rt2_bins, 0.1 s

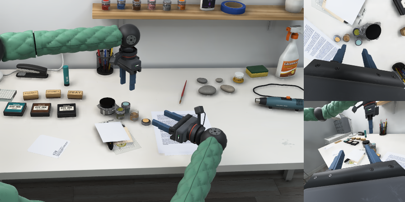R 929 -124 904, -6 100 0, 100 6 0, 64. L 1027 125 902, -1 -1 -100, 20 98 -1, 50. Camera -75 -838 1754, 67 51 -54, 63 -78 5

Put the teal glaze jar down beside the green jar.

1 128 128 128 128 128 128 107 128 128 128 128 128 128 140
